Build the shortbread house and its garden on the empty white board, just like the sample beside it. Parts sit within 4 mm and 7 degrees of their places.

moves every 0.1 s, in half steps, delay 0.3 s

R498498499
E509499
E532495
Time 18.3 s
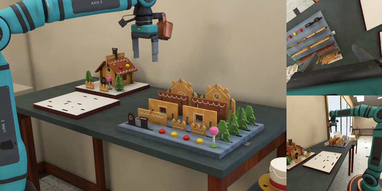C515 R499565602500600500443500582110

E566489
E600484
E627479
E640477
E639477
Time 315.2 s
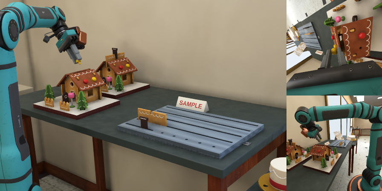C515 R422574661547579460441561552020

R485548529
R505550509
R515544492
R515534487
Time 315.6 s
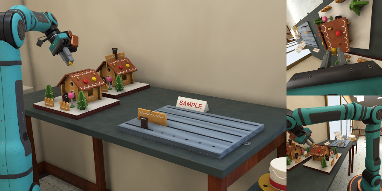C515 R413579674549577458442564550020

R509516489
hold
hold
hold
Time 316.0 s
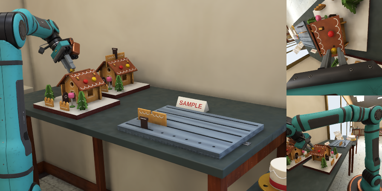C515 R415587675549577458442564551020

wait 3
R500498494
R502498493
hold
hold
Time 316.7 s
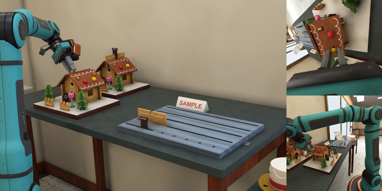C515 R415588675549577459442564551020

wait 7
R500500497
R503504495
R505506493
R506506492501500502500
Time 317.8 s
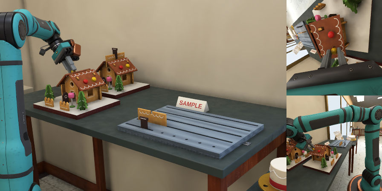C515 R416589674549577459442564551020

R505506493
R505506493
R503506492
R505506490
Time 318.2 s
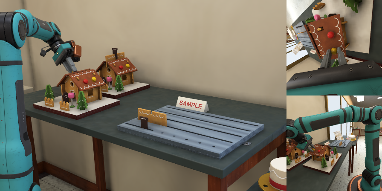C515 R417590673549577459442564551020

R506506492
R506506492
R505506493
R505506493
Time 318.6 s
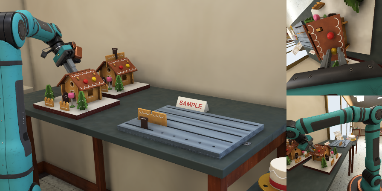C515 R417592672548577459442563551020

R503504495
hold
hold
hold
